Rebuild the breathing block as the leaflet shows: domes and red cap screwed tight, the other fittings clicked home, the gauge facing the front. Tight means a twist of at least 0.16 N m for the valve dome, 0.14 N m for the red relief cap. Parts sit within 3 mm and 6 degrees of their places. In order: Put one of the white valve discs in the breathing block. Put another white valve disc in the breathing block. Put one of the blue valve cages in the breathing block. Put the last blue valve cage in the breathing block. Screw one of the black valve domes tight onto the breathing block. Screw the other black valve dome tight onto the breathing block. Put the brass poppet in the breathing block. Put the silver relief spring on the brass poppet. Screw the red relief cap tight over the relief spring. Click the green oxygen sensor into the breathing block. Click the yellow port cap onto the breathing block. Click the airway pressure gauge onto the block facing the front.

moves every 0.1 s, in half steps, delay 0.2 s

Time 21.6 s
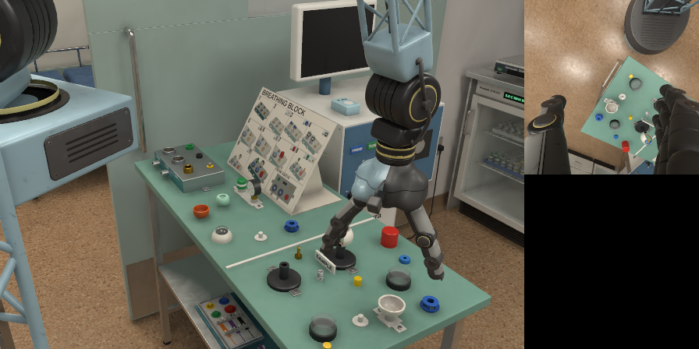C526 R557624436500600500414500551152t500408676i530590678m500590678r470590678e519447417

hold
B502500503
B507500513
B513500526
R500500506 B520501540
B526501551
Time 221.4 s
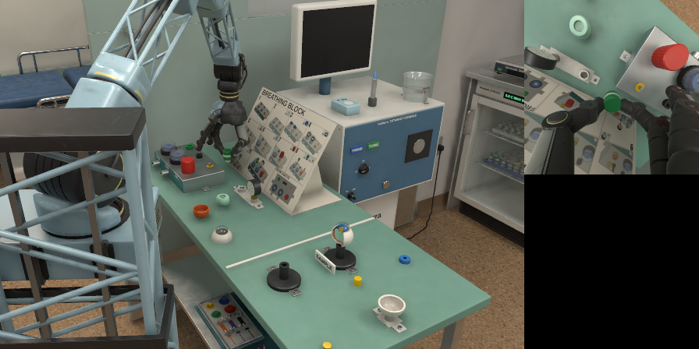C526 R475663633497600502419496559021t500477674i530599675m500522677r470599675e464517546

R464490540500590500500
R462490540500590500500
R462494540500590500500
R462496542500590498500
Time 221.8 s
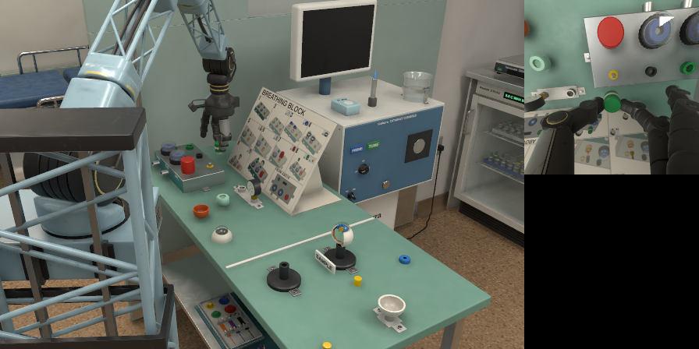C526 R467661642498600503469496595021t500477674i530599675m500522677r470599675e450518552

R462498542500590498500
R460496542502590500500
R461498544502590500500
R459502544500590500500
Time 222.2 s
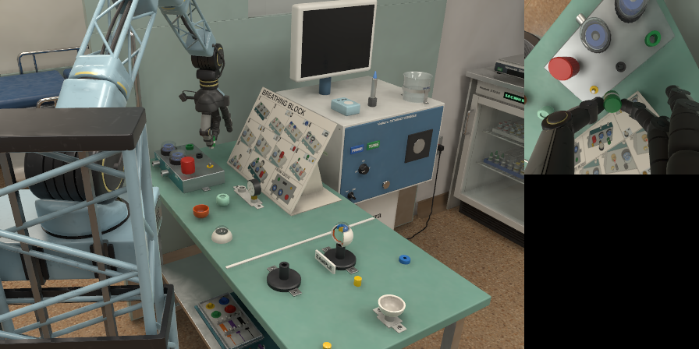C526 R460660650501600503531497595021t500477674i530599675m500522677r470599675e436521558

R455506550500590500500
R453508549500590500500
R453508551502584500500
R453510553502578498500
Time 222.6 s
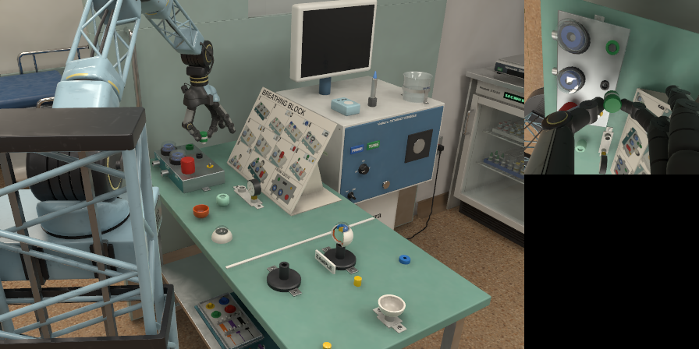C526 R451660659502600502581497558021t500477674i530599675m500522677r470599675e423528564

R453512551502562498500
R457514550500540500500
R466512540500520500500
R476510529500508500500
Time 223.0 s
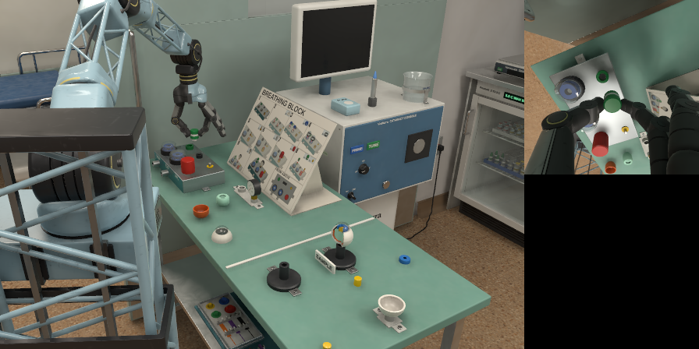C526 R442662669504600501600496508021t500477674i530599675m500522677r470599675e412539569

R483506517502502500500
R491502510
hold
hold
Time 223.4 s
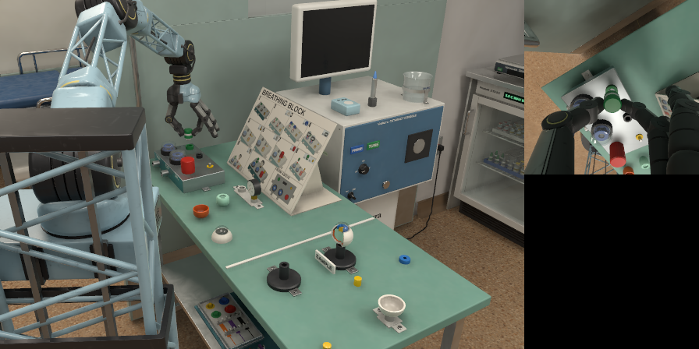C526 R436664675504600500600496498021t500477674i530599675m500522677r470599675e410547573

hold
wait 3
R500506496
R502512494502500498500
R504518492502500496500
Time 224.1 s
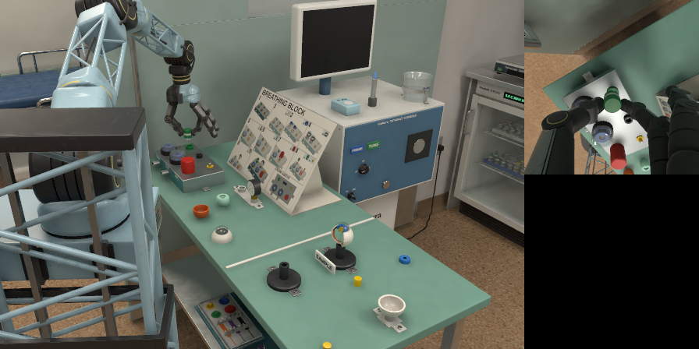C526 R436664676504600501600496498021t500477674i530599675m500522677r470599675e410547573

R504520492502500496500
R502522494
R500520498
R500514500
